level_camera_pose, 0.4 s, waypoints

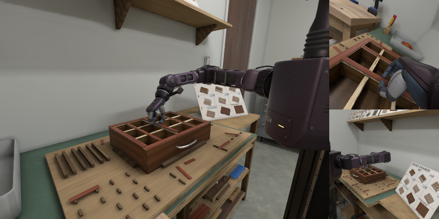R -27 217 589, 13 98 -17, -77 -1 -64, 3, tips 15 27 91, 16 47 92, 6 38 53, -8 36 47, -18 35 42. Base. Camera 322, 0 25 97, 100 0 0
R493554397513598483423499436003t500500500i500500500m500500500r500500500l500500500 B500500500

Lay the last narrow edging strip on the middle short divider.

R493554397513598483424499435000t502506497i501495497l501499501
